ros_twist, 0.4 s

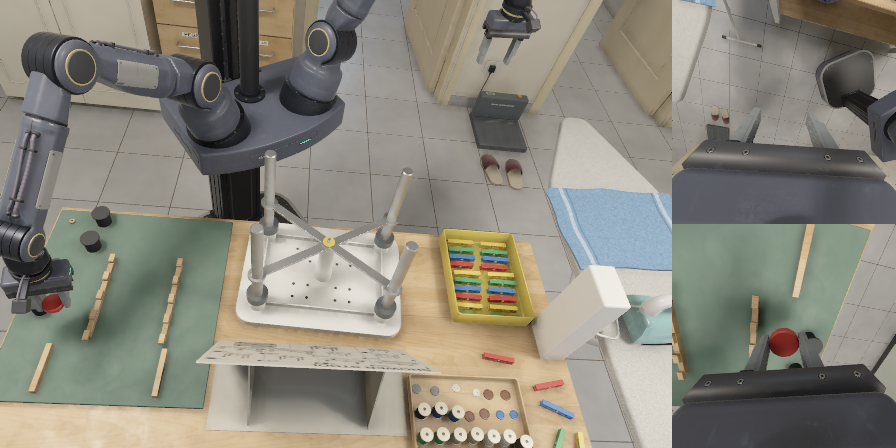R 321 -656 102, -1 -5 -100, -34 -94 5, 40. L 365 505 383, 0 0 -100, -46 -89 0, 65. Base. Camera 981 -544 1061, -44 43 -79, 57 81 13

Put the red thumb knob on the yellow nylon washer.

right_twist: {linear: {x: 0.061, y: 0.271, z: 0.054}, angular: {x: -0.13, y: 0.00, z: 0.50}}
right_gripper: {position: 0.025}
left_twist: {linear: {x: 0.000, y: 0.001, z: -0.001}, angular: {x: 0.00, y: 0.00, z: 0.00}}
left_gripper: {position: 0.065}
cmd_vel: {linear: {x: 0.000, y: 0.000}, angular: {z: 0.000}}
